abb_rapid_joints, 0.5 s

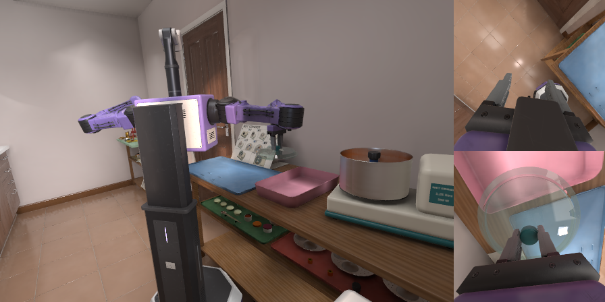R joints 105 114 75 133 48 114 116, 310 -439 195, 1 1 -100, -71 70 0, 35. L joints 122 103 75 120 -60 -107 52, 427 460 295, 34 0 -94, 0 -100 0, 72. Torso joints 802. Base. Camera -932 -547 463, 93 30 -22, 29 -96 -7
T_ROB_R: MoveAbsJ [105.2,114.0,75.2,132.6,47.6,113.8,116.2], vmax, fine, tool0;
T_ROB_R: g_MoveTo 34.7;
T_ROB_L: MoveAbsJ [121.6,102.7,74.8,120.3,-60.3,-106.6,51.6], vmax, fine, tool0;
T_ROB_L: g_MoveTo 72.1;
Set_torso [801.5];
Set_base [0.0,0.0,0.0];

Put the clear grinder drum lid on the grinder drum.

T_ROB_R: MoveAbsJ [94.9,129.9,97.4,119.5,48.1,126.7,78.7], vmax, fine, tool0;
T_ROB_R: g_MoveTo 24.7;
T_ROB_L: MoveAbsJ [121.6,102.7,74.9,120.3,-60.3,-106.6,51.6], vmax, fine, tool0;
